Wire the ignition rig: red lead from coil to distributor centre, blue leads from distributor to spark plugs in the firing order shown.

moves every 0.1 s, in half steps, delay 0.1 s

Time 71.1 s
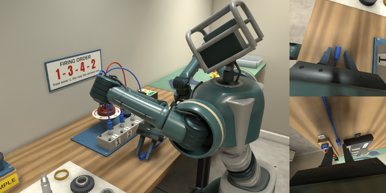C523 R561646546533582547419500558030e588573574 L497658456466582453419500558040e468576438

L500500500500500500460
L500502500
hold
hold
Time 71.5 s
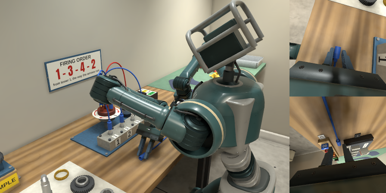C523 R561646546533582547419500558030e588573574 L497658456466582453419500558021e468576438

hold
hold
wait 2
L496482491
L491466484
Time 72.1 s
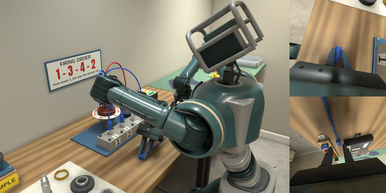C523 R561646546533582547419500558030e588573574 L497658456466582453419500558018e468576438

L479464472
L470474463
L471486461
L476494469e495490459
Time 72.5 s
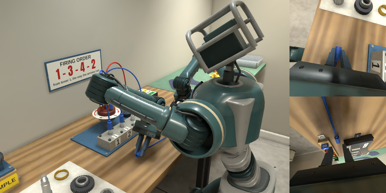C523 R561646546533582547419500558030e588573574 L493652451467582453419500558018e467572428

L486498483
hold
hold
R501512503 L500500500
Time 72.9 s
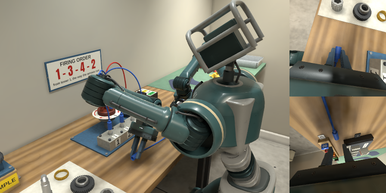C523 R561646546533582547419500558030e588573574 L490651446467582453419500558018e466570422

R503524504
R501530503
R500530500
R500530500
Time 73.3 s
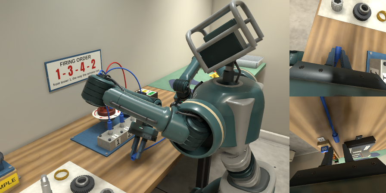C523 R562650546533582547419500558030e587575575 L490651446467582453419500558018e466570422

R500532500
R500530500
R500526500
R500516500
